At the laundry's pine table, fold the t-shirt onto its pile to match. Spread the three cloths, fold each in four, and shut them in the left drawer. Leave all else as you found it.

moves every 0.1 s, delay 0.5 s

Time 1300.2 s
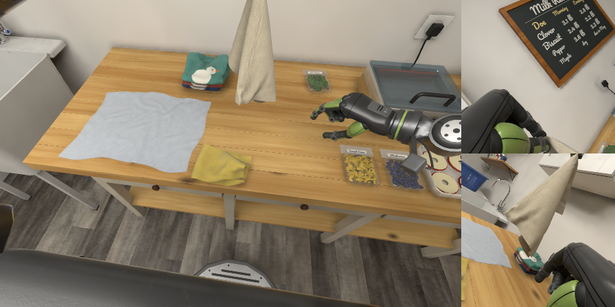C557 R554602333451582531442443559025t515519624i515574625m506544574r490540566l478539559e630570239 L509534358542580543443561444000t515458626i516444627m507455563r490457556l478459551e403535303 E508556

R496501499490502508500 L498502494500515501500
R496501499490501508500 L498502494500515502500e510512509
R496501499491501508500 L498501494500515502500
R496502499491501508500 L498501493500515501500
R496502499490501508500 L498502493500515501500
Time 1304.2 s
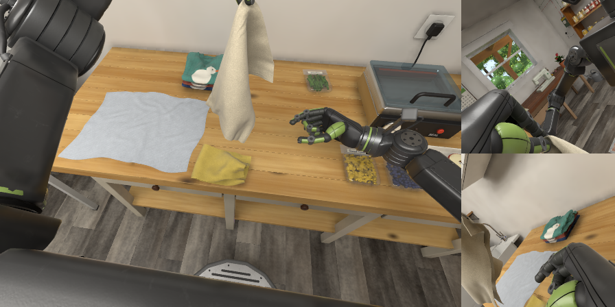C557 R541605332403517483482500598025t515519624i515574625m506544574r490540566l478539559e620592244 L505539343535587464439550561000t516458626i516444627m507455563r490457556l478459551e442540316 E508556

hold
hold
hold
R499496499500501501500t500493500i500508500
R498492500500502501500
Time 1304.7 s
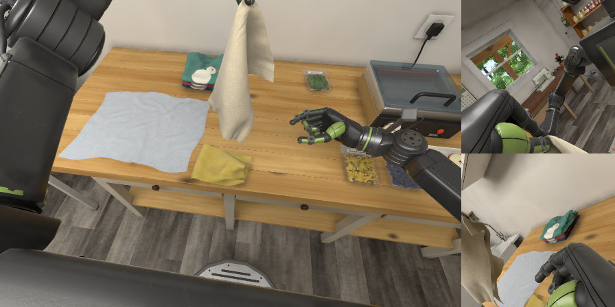C557 R541605332403517483482500598025t515519624i515574625m506544574r490540566l478539559e620592244 L505539343535587464439550561000t516458626i516444627m507455563r490457556l478459551e442540316 E508556

R497486502500504502500t500494500
R495481503500506502500
R495476504500507503500
R494474504500508504500
R494473505500508504500
R494473505500508503500
R494472505500508503500
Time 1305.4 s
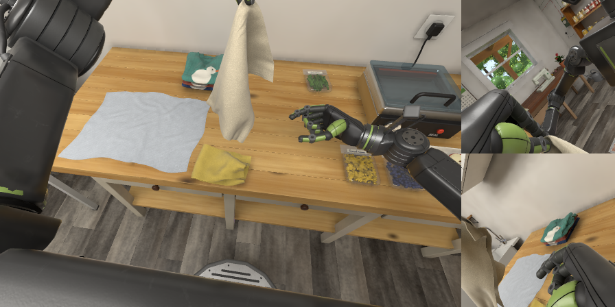C557 R540601333402515487486500599035t515512624i515582625m506544574r490540566l478539559e621590244 L505539343535587464439550561000t516458626i516444627m507455563r490457556l478459551e442540316 E508556

R494473505500508504500
R494476504500508504500
R495480503500507503500
R496485502500505502500
R497490501
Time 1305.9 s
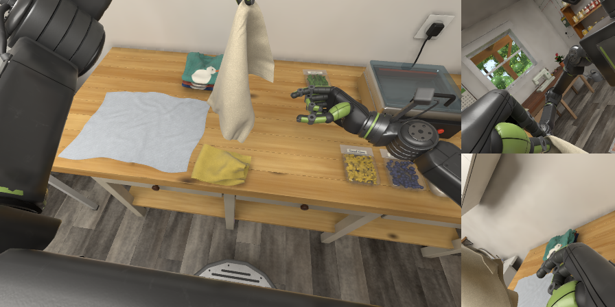C557 R538588337400510499499499600036t515512624i515582625m506544574r490540566l478539559e623586244 L505539343535587464439550561000t516458626i516444627m507455563r490457556l478459551e442540316 E508556

R498495499500501500500
hold
R499500498
hold
hold
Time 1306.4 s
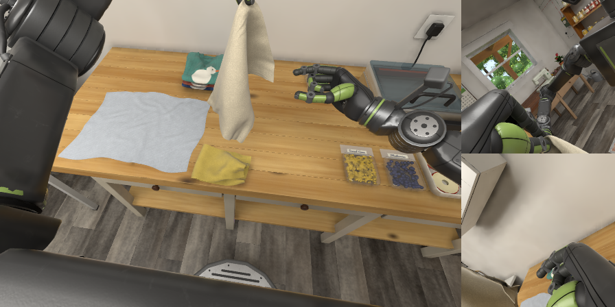C557 R536576340401504512512500599036t515512624i515582625m506544574r490540566l478539559e626576247 L505539343535587464439550561000t516458626i516444627m507455563r490457556l478459551e442540316 E508556

R496499500
R493499500
R489499501
R486498502
R483498503
R481498504
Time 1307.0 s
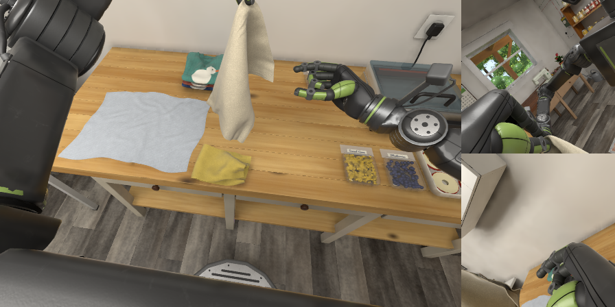C557 R535575340401503513513500599036t515512624i515582625m506544574r490540566l478539559e626574248 L505539343535587464439550561000t516458626i516444627m507455563r490457556l478459551e442540316 E508556

R480498504
R480497503
R483497503
R486498502
R489499501
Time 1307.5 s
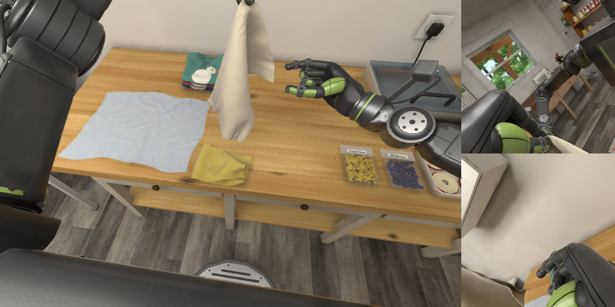C557 R529574342401503513513500599036t515512624i515582625m506544574r490540566l478539559e625569255 L505539343535587464439550561000t516458626i516444627m507455563r490457556l478459551e442540316 E508556

R492499500
hold
hold
R499499498
hold
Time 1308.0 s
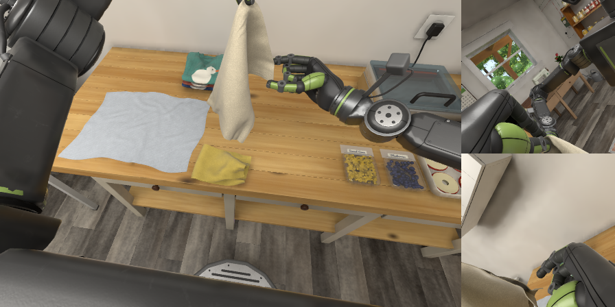C557 R521573344401503513513500599036t515512624i515582625m506544574r490540566l478539559e622565262 L505539343535587464439550561000t516458626i516444627m507455563r490457556l478459551e442540316 E508556

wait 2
Rt500507500i500495500
hold
Rt500506500i500495500
Rt500504500i500495500
Rt500503500
Rt500504500i500496500
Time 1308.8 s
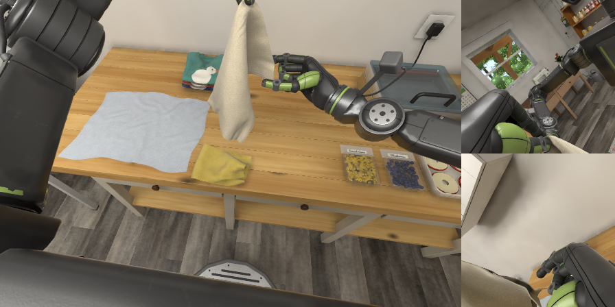C557 R520573345401503513513500599034t515513624i515581625m506544574r490540566l478539559e621564264 L505539343535587464439550561000t516458626i516444627m507455563r490457556l478459551e442540316 E508556

Rt500504500i500496500
Rt500504500
Rt500504500i500496500
Rt500504500i500496500
Rt500504500
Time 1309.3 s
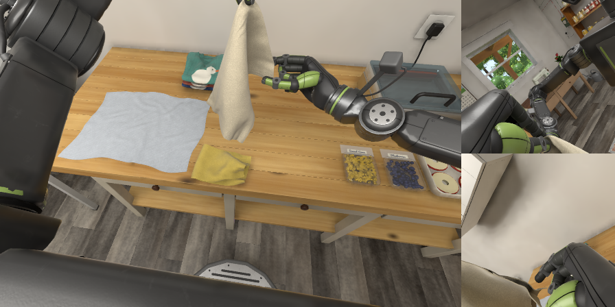C557 R520573345401503513513500599023t515521624i515574625m506544574r490540566l478539559e621564264 L505539343535587464439550561000t516458626i516444627m507455563r490457556l478459551e442540316 E508556

Rt500505500i500497500
Rt500505500i500497500
Rt500504500i500496500
Rt500505500i500496500
Rt500505500i500496500
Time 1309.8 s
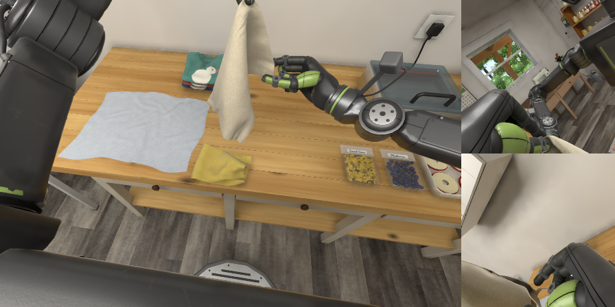C557 R520573345401503513513500599014t515527625i515568625m506544574r490540566l478539559e621564264 L505539343535587464439550561000t516458626i516444627m507455563r490457556l478459551e442540316 E508556

Rt500505500i500496500
Rt500505500i500496500
Rt499505500i500496500
Rt499505500i500496500
Rt500506500i501496500
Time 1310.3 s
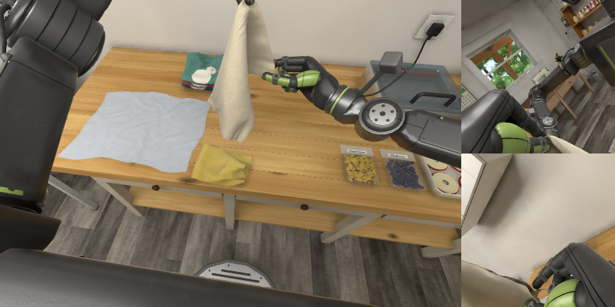C557 R520573345401503513513500599005t515534625i516563625m506544574r490540566l478539559e621564264 L505539343535587464439550561000t516458626i516444627m507455563r490457556l478459551e442540316 E508556

Rt500506500i500495500
hold
Rt500505499i501493499
Ri501491498
Rt501509498i501492498
